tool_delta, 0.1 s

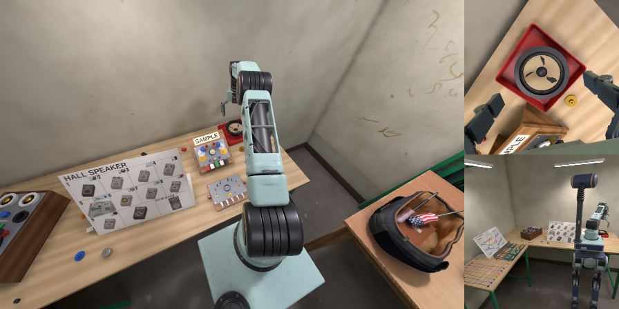R 24 604 762, 0 100 1, 98 0 -19, 138. Base. Head -24 52. Camera 1548, 0 79 61, 100 0 0

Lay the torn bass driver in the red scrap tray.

R500500476500500500500 B500500500 E500500
